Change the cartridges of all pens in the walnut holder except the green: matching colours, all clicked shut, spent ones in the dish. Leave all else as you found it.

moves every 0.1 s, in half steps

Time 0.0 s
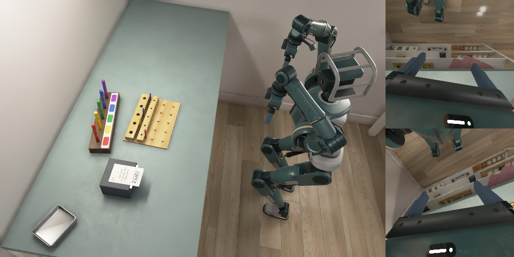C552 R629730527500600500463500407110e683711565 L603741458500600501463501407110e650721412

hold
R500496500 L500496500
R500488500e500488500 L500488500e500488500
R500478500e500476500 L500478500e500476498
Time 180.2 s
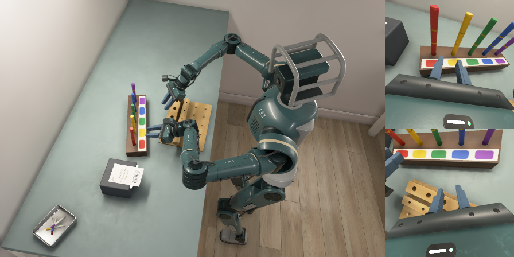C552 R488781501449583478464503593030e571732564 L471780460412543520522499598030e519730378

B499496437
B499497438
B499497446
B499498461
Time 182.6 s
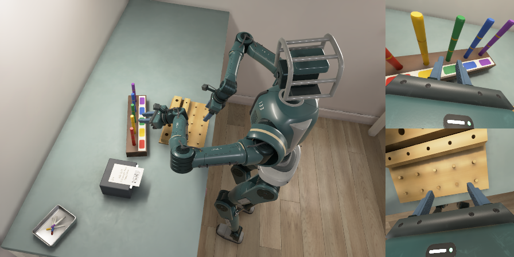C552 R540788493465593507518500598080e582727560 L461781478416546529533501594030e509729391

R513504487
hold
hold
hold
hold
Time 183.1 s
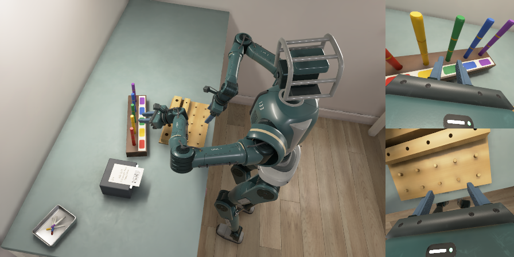C552 R542788491466594507519500598080e581728559 L461781478416546529533501594030e509729391

R490506501 L494502502
R482512503 L486506505
R474524503 L474512507
R470534504 L464516510
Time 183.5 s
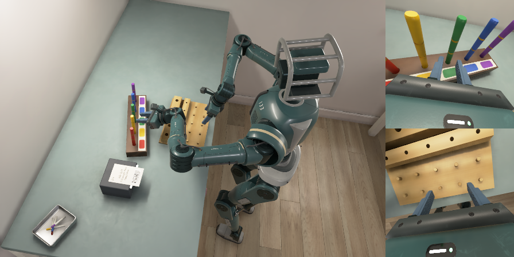C552 R538792492466594507519500598080e580730559 L457782479416546529533501594030e509730392

R478538501e494514494 L459516512
R490536501 L461514514500502500500e497500518
R498526500502500500500 L470512510
R500518500 L482506507
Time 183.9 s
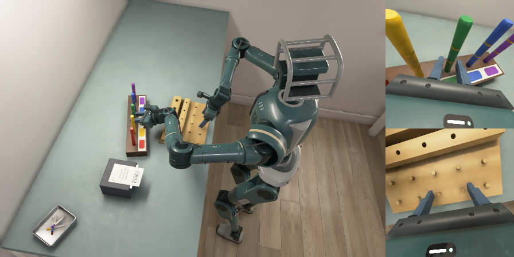C552 R536798492467594507519499598080e579733558 L450785482417546530534501594030e508731396

R500508500 L492502502
L498500500
hold
hold
hold
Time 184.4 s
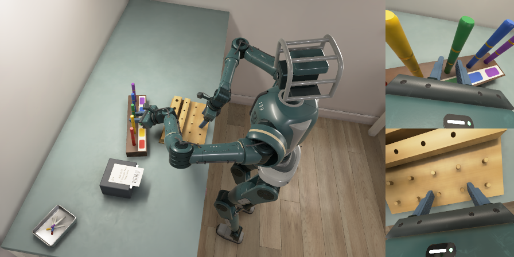C552 R536799492467594507519499598080e579733557 L449785482417546530534501594030e508731396

R500500502500500500481 L500500500500500500479
hold
L498500498
hold
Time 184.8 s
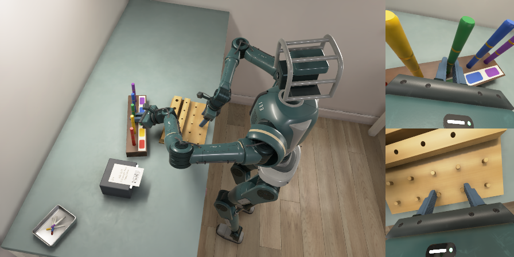C552 R536799492467594507519499598067e579733558 L449785482417546530534501594014e508731396

hold
R500500500500500500493
R500500500500500500504
hold
